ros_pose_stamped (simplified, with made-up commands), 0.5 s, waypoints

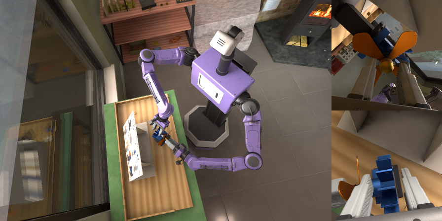R 533 -47 183, 49 6 -87, 12 -99 0, 46. L 516 42 139, 13 -99 -2, 58 6 81, 34. Base. Camera 633 308 1314, -19 -35 -92, -76 64 -9
right_pose: {position: {x: 0.5332, y: -0.0470, z: 0.1829}, orientation: {x: -0.965, y: -0.058, z: -0.256, w: 0.016}}
right_gripper: {position: 0.0461}
left_pose: {position: {x: 0.5161, y: 0.0425, z: 0.1394}, orientation: {x: 0.662, y: 0.264, z: -0.172, w: 0.680}}
left_gripper: {position: 0.0344}
base: {forward: 0.0000, left: 0.0000, turn_left: 0.000}

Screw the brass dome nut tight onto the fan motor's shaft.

right_pose: {position: {x: 0.5289, y: -0.0471, z: 0.1991}, orientation: {x: -0.965, y: -0.058, z: -0.256, w: 0.016}}
left_pose: {position: {x: 0.5091, y: 0.0959, z: 0.1788}, orientation: {x: 0.664, y: 0.262, z: -0.174, w: 0.679}}
left_gripper: {position: 0.0914}
base: {forward: 0.0001, left: 0.0000, turn_left: 0.000}
